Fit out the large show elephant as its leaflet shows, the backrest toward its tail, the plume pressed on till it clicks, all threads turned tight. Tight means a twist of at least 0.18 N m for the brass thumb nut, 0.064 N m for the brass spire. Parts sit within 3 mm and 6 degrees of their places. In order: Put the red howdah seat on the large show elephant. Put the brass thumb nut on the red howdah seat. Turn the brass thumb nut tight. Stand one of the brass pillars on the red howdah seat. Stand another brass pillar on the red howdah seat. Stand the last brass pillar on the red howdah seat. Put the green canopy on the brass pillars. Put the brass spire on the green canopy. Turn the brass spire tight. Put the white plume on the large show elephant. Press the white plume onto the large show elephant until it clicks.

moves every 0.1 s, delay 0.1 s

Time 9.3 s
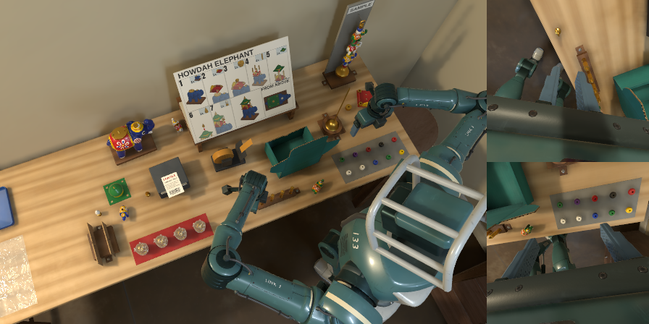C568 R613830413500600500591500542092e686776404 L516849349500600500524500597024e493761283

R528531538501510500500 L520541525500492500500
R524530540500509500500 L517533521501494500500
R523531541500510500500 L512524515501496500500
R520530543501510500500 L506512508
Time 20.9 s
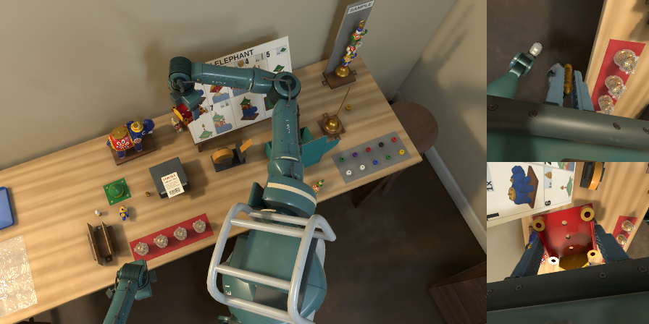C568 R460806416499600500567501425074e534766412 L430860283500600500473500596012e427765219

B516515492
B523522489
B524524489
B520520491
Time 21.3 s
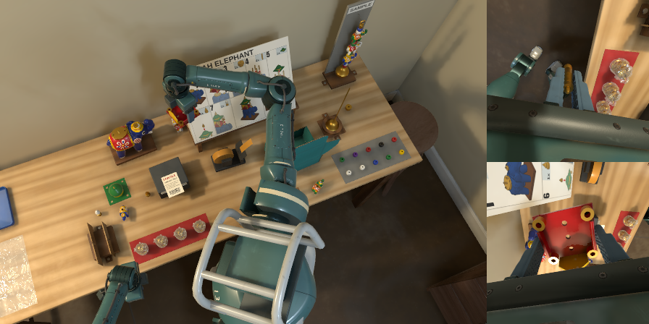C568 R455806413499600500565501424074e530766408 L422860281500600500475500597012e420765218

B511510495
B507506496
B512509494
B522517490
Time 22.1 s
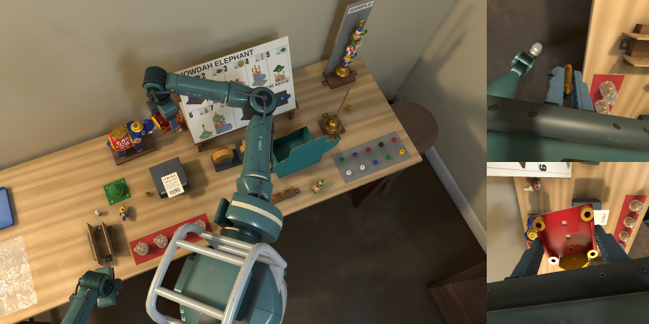C568 R443806407500600500561500421074e518766399 L403860277500600500480500598012e398765214

B510509495
B518516491
B525522488
B526522488
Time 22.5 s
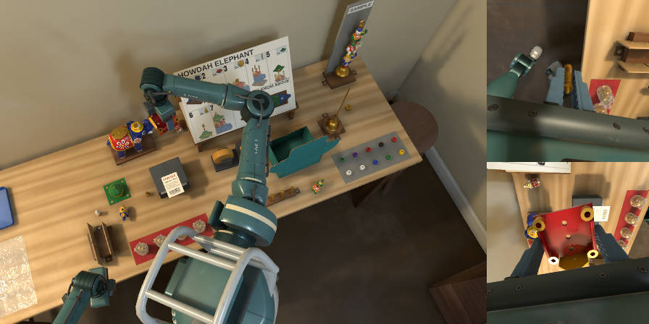C568 R440806406499600500559501420074e514766396 L397859276500600500482500598012e391765214

B519516491
B510508495
B508507496
B514513493
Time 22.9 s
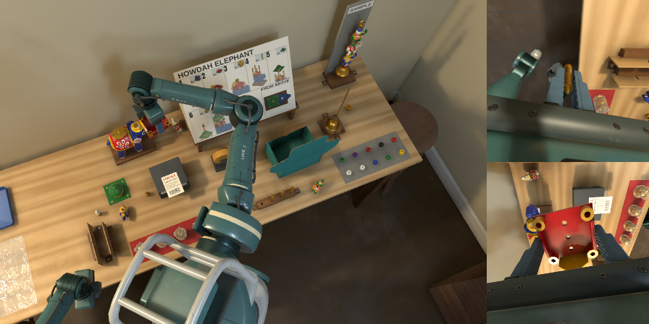C568 R434806404500600500558500418074e508766391 L389860275500600500484500599012e380765213

B523520489
B526522488
B522519490
B512511494
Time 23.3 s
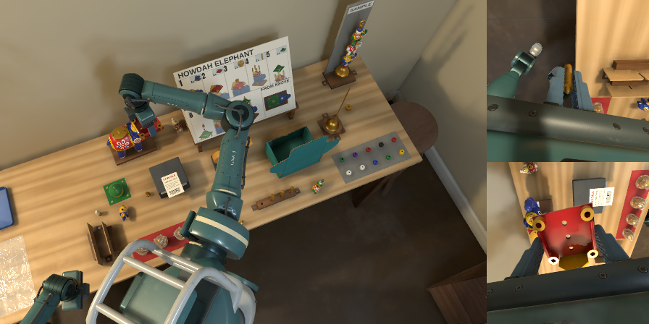C568 R427806401500600500555501417074e502766387 L378860274500600500487500599012e369765212

hold
hold
hold
hold
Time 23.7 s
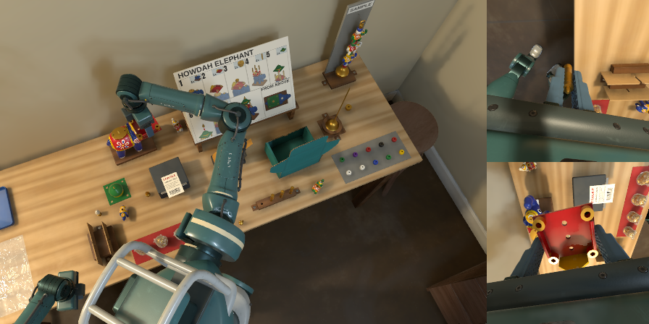C568 R427806401499600500555501416074e499766386 L376860274500600500488500599012e364765212

hold
hold
hold
R493511499500501500500
R485523498500503500500
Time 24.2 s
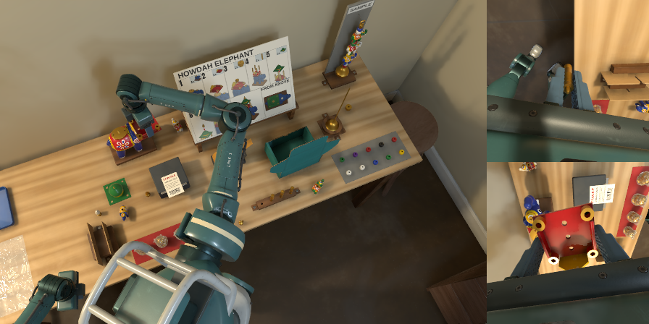C568 R427806401500600500555501416074e499766386 L376860274500600500488500599012e365765212

R477535498500504500500
R472541498500504500500
R470545498500505500500
R469546497500505500500
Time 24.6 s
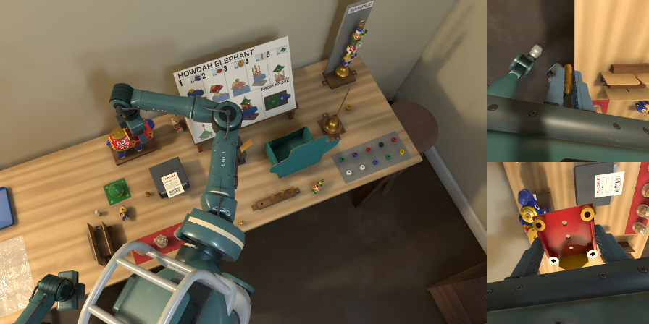C568 R418819400500600500551500414074e492767387 L376860274500600500488500599012e364765212

R469545497500505501500
R471543497500505501500
R476535498500504500500e472506497
R483526499500503500500
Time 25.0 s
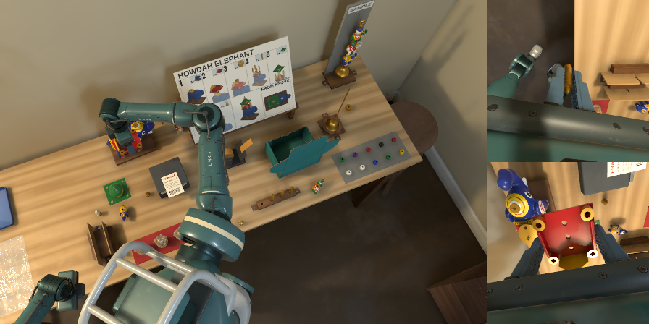C568 R406838399500600500544500410074e479771387 L376860274500600500488500599012e364765212

R491513500
hold
R499499500
hold
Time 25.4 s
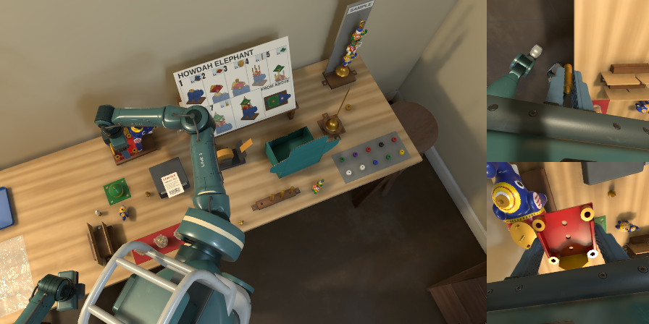C568 R401845399500600500542500409074e473772386 L376860274500600500488500599012e364765212

R499499502
R495499510
R490500520
R484500530
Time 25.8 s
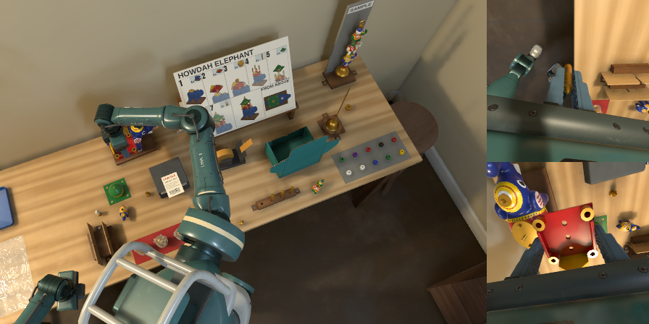C568 R400845400500600500542500409074e472772386 L376860274500600500488500599012e364765212

R482500536500499501500
R483500533
R487503526
R492507516
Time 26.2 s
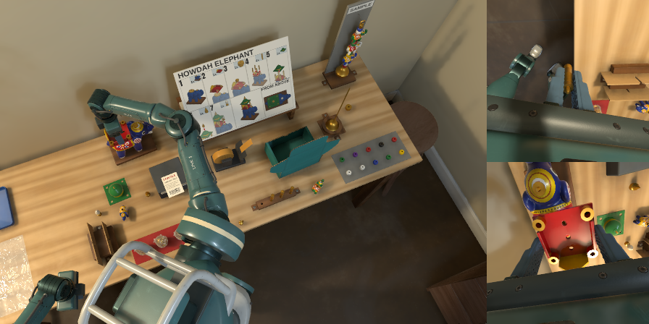C568 R394845414500600499543499410074e461774383 L376860274500600500488500599012e364765212

R496510507
R498508503
R499504502
R499501500
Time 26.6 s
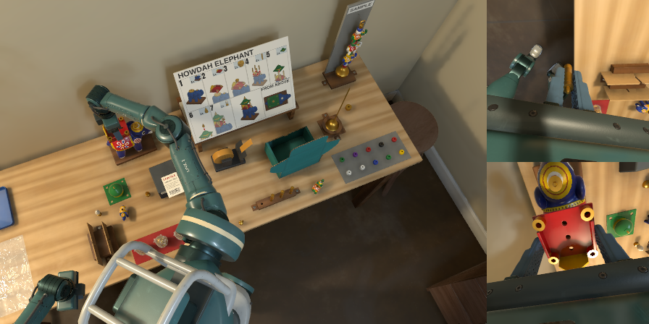C568 R392848418500600500543500410074e455777380 L376860274500600500488500599012e364765212

R500501498
R501501498
R503501499
R502501500
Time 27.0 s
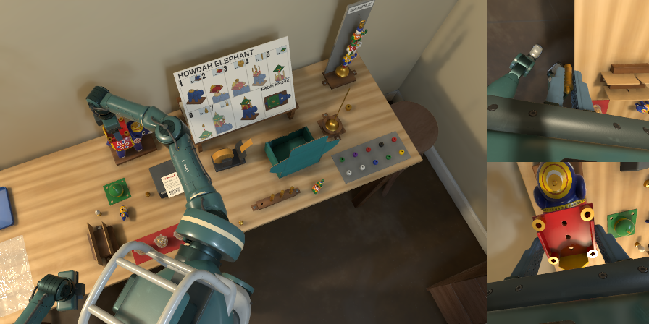C568 R391849418500600500543500410074e455777380 L376860274500600500488500599012e364765212

R501502502
R500505502
R499509500
R499513500
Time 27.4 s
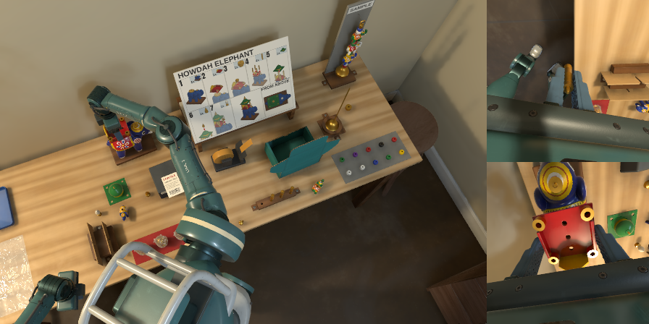C568 R392849418499600500543500410074e455778380 L376860274500600500488500599012e364765212

R499517500
R500517500
hold
hold
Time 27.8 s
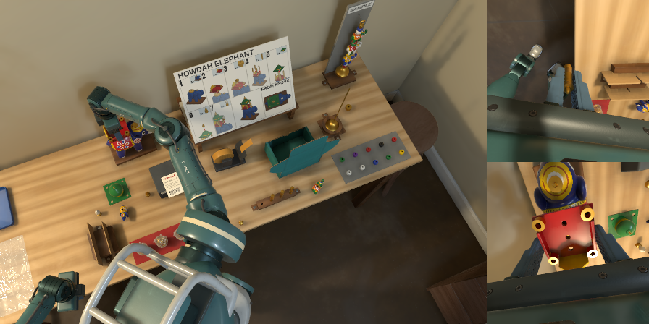C568 R392849418499600501543501410074e454778380 L377860274500600500488500599012e364765212

R501509498
R502503496
R507500485499500499500
R512499474
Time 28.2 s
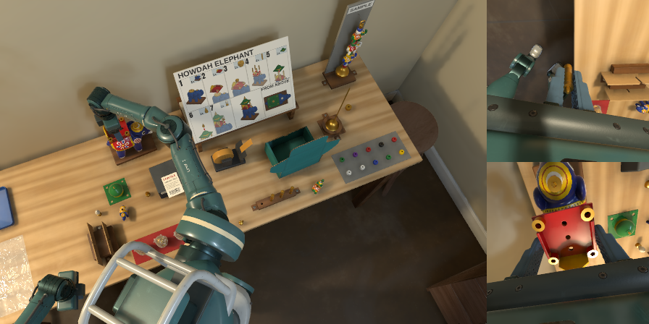C568 R392849417499600500543501410074e456778381 L376860274500600500488500599012e364765212

R516498468
R516498467500501500500
R514498470
R512498474
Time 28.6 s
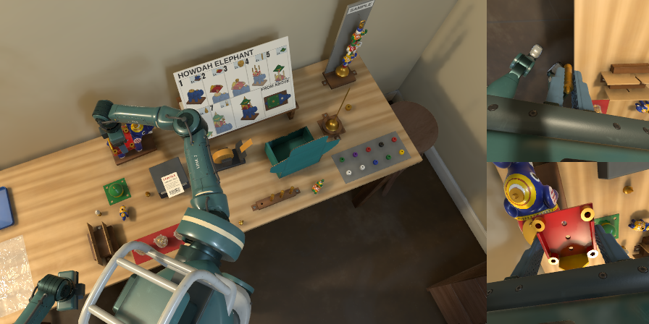C568 R398849404500600501542501409074e468775385 L376860274500600500488500599012e364765212

R507498484
hold
hold
hold
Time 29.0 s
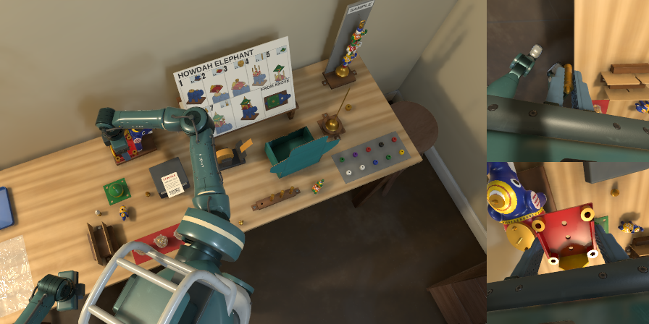C568 R401849399500600500542500409074e473774386 L376860274500600500488500599012e364765212

hold
hold
R501500500
hold
R501499501
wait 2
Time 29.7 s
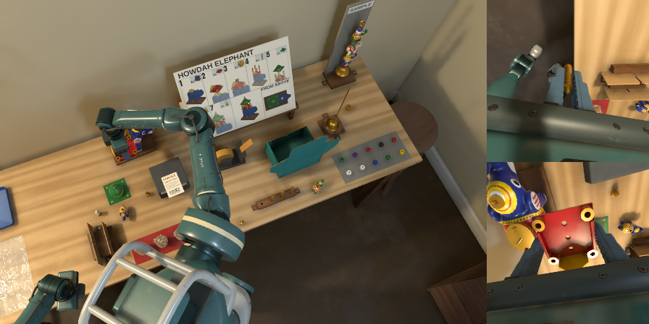C568 R401849399500600500542500409074e473774386 L376860274500600500488500599012e364765212

hold
R495498510
R490496521e486498497
R485495531499499501500e478499495
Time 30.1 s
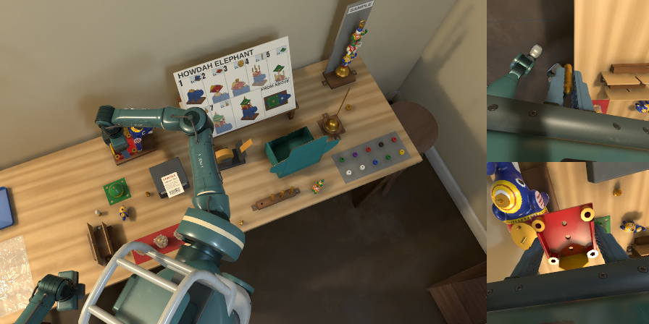C568 R400848402500600500542500409074e472774386 L376860274500600500488500599012e364765212

R482494535499499502500
R484495532
R488498525500500502500
R493504515
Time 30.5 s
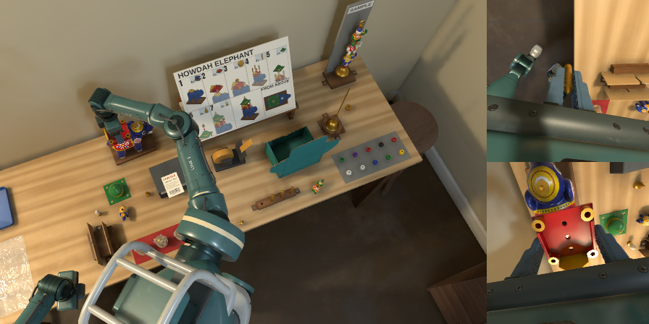C568 R393846415498600499543499410074e461775383 L376860274500600500488500599012e364765212

R497509507
R498508501
R498504499
R500501499
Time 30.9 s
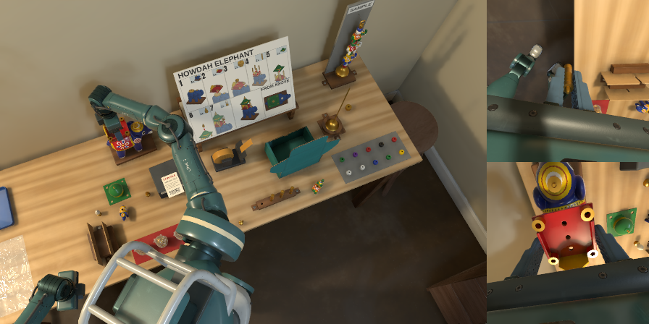C568 R392849418497600499543500410074e457777381 L376860274500600500488500599012e364765212

R502501500
R502501501
R501501502
R499502502
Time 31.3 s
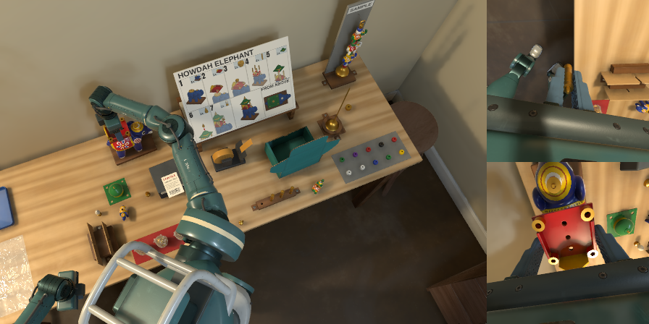C568 R392849418497600499543500410074e457777381 L376860274500600500488500599012e364765212

R498502500
R499504499
R499507498
R499509498
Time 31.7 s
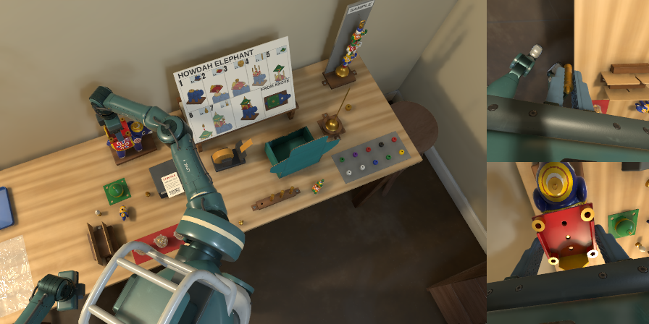C568 R392850418498600499543500410074e456778381 L376860274500600500488500599012e364765212

R499509499
hold
hold
R499500499
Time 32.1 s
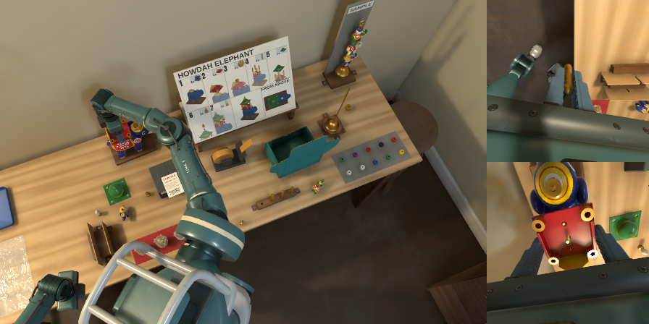C568 R392854418498600499543500410074e456780381 L376860274500600500488500599012e364765212

hold
R499500499500500500515
hold
hold
hold
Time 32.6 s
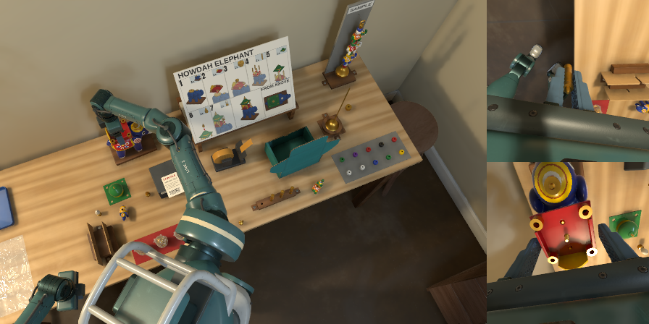C568 R392854418498600499543500410089e455780380 L376860274500600500488500599012e364765212

R500498500 L500499499
R501489499 L499497492
R502479496500499500460 L498495484
R506476488500497500460 L498493476
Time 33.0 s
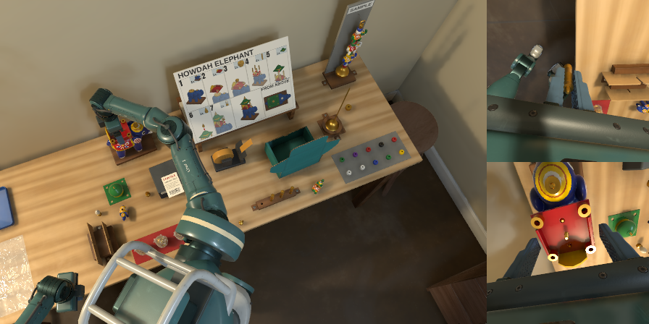C568 R392851417498600499543500410088e456779381 L376859272500600500488500599012e364765211

R511479478500496500460 L498491472
R517485467500495500467 L498492475
R521490458500493499500 L498494482
R523495453500492499500 L499497491
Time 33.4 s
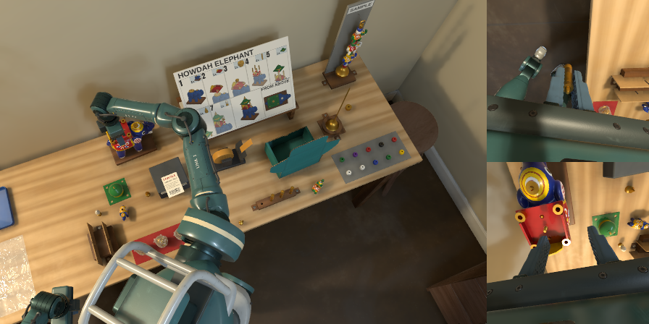C568 R397843407497600499548501413053e467773385 L375856262500600500488500599012e365762200

R523499451500492499500
R523502451500492499500e524495502 L500500500
R523504451500492499500 L500500500e500498501
R522508451500493499500 Le500498501
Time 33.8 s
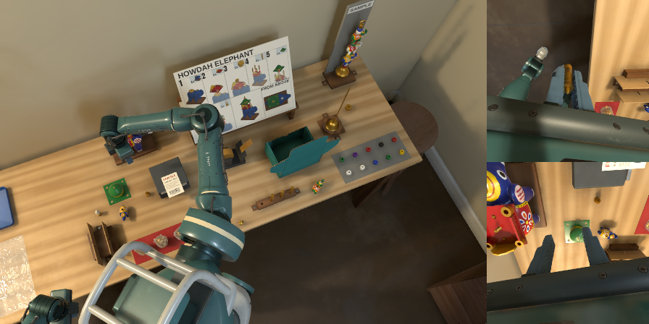C568 R406843386498600500558501419043e480771387 L375855261500600500488500599012e365761197

R521511454500493499500
R517511464500494499500
R513509474499496499500
R507506486499498499500
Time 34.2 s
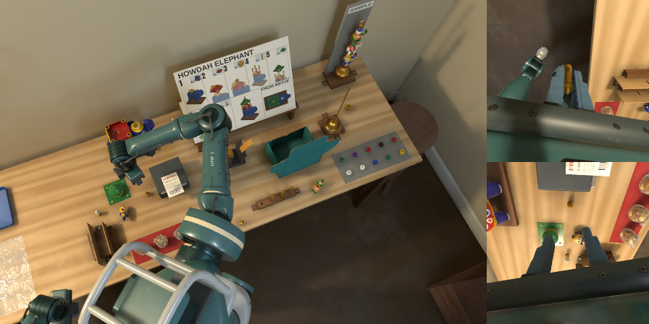C568 R414847369499600500566501425043e485771387 L375855260500600500488500599012e365761198

hold
hold
hold
B499499499
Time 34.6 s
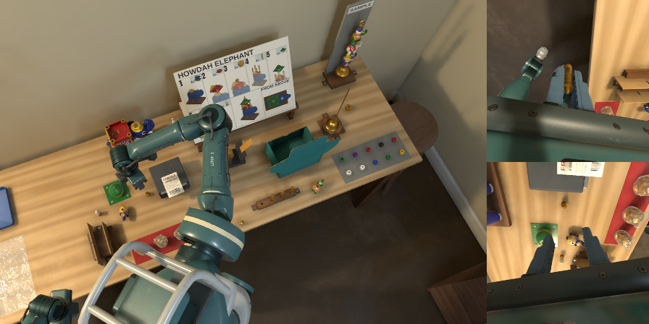C568 R415848367500600499566500425043e485772387 L375855261500600500488500599012e365761198

B499497496
B498494492
B497493491
B497495492
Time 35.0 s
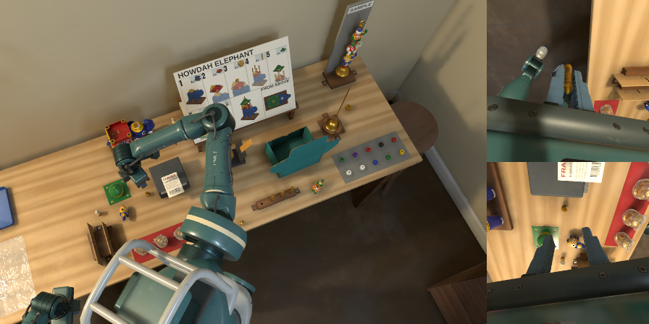C568 R418848369500600499565500424043e488772388 L376855263500600500489500599012e365761200

hold
hold
hold
hold
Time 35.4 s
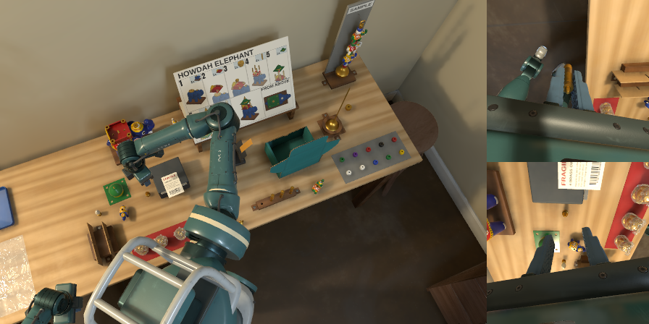C568 R420848370500600499565500424043e491772389 L377855265500600500490500600012e366761202

hold
hold
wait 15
R500499500 L500499500
Re502504500 Le501502498
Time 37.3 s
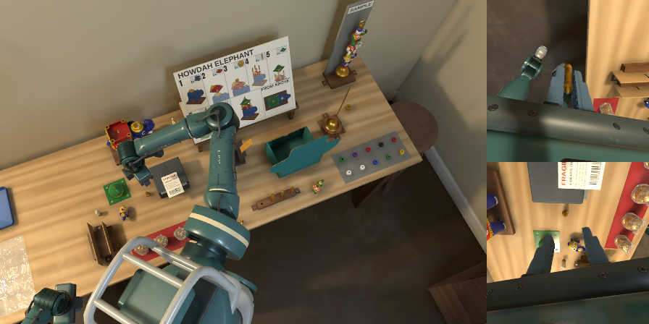C568 R420848370500600499565500424043e491772389 L377855265500600500490500600012e366761202

Re503509500 L500499500e501504496
Re503512500 Le502507495
Re503512500 Le502507495
Re503515500 Le503509495
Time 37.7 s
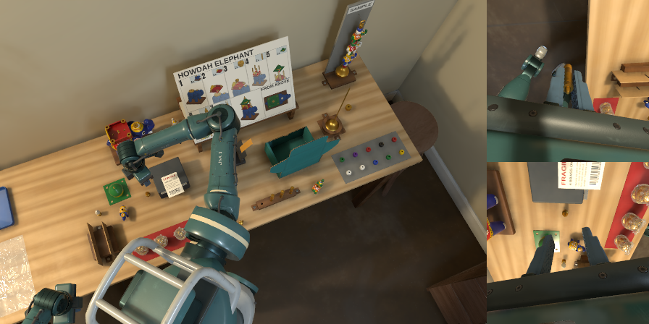C568 R420848370500600499565500424043e491775389 L377855265500600500490500600012e366762201

Re503515500 Le503508494
Re503516500 Le503510494
Re503515500 Le503509495
Re502514500 Le503509495
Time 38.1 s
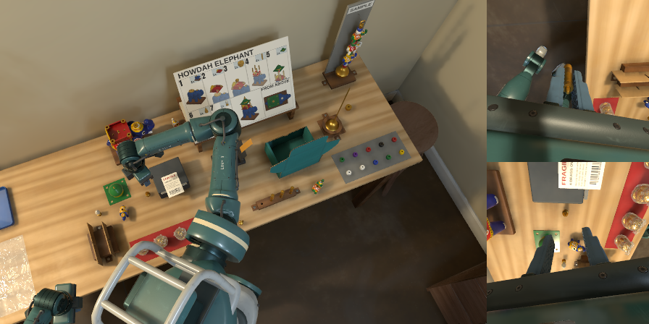C568 R420848370499600499564500424043e493781388 L377855265500600500490500600012e367766199

R501500500e501512500 L500500500e503508496
Re501510500 Le502507497
R500501500e500508500 Le501505498
hold
